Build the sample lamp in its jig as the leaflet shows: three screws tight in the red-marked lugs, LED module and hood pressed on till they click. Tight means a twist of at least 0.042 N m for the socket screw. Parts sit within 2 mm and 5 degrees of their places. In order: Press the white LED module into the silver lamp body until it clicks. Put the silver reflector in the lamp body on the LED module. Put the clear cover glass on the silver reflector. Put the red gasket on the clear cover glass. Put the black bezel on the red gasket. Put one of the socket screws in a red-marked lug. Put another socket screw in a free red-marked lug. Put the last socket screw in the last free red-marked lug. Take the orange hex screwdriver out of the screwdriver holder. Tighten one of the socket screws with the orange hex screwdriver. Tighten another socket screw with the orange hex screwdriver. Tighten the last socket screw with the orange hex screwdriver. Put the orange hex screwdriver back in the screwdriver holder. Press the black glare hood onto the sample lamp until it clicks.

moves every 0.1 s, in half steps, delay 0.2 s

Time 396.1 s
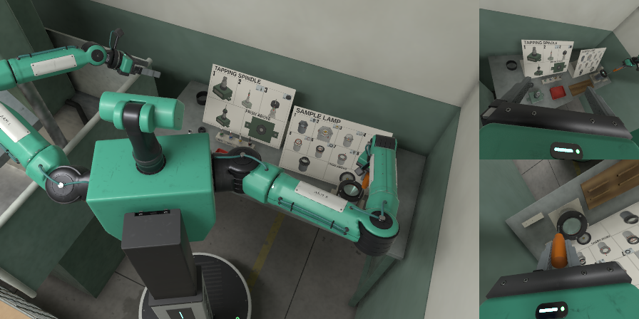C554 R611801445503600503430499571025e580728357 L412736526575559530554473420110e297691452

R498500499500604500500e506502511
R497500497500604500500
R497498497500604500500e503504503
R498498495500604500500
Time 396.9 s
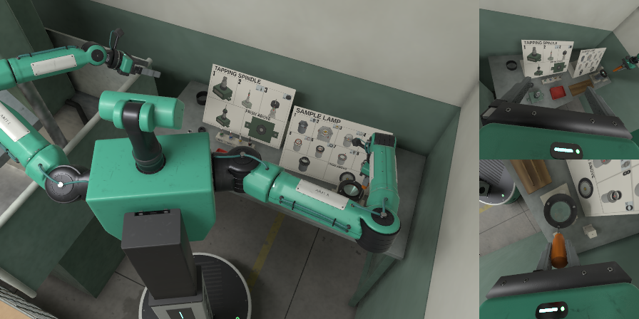C554 R612801444502600498570500571025e581728359 L412737526575559530554473420110e297690452

R500498500501604498500e504500510
R498498499501602498500e503504508
R498498499499604497500
R498498499501604498500e501502498
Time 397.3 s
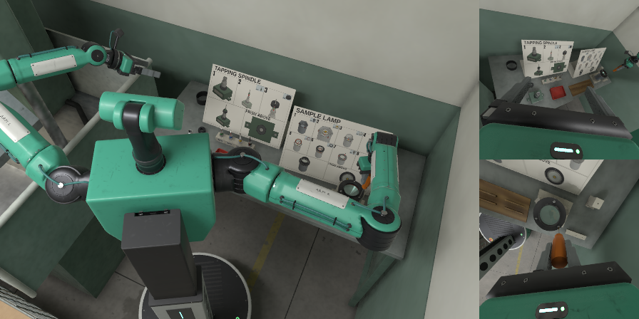C554 R612802444499600497600501500025e582728360 L412737526575559530554473420110e297691452

R496498498501604498500 Le501496503
R495498496501604498500
R495498496501604498500
R495498496501604498500
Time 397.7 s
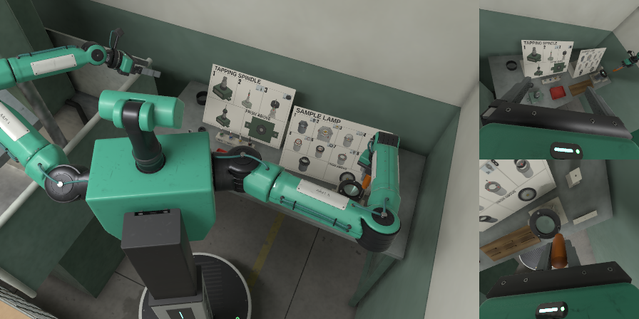C554 R612802445497600497571500429025e582729360 L412737526575559530554473420110e297690452

R498498495500604500500e499500497
R498498495500606500500 Le501502503
R500498496500604500500
R499498497500604500500
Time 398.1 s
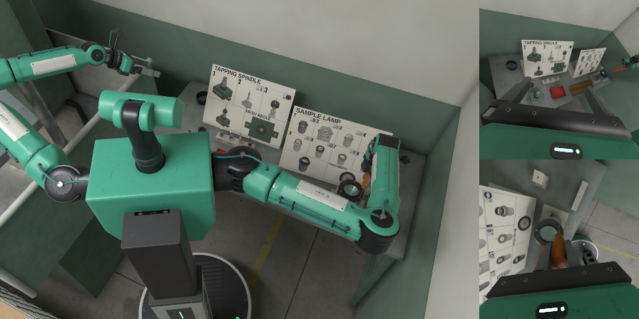C554 R611802444496600501500501400025e581729358 L412736526575559530554473420110e297690452

R499498497498606499500
R499498497498604499500e501494503
R499498497498604499500
R499498497498604499500e500496500
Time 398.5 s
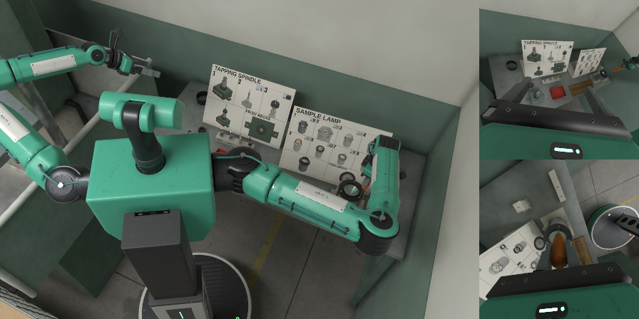C554 R611802444497600504428501430025e580729357 L412736526575559530554473420110e297690452

R497498497500598500500
R497498497500560500500
Re501502503
R497498497498504499500
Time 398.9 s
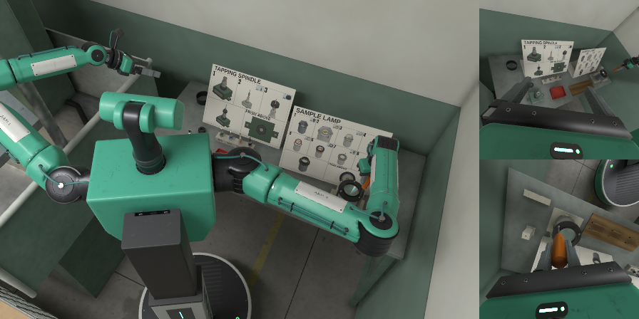C554 R612802444500600505400500495025e580728356 L412736526575559530554473420110e297691452

hold
hold
R499498497
hold
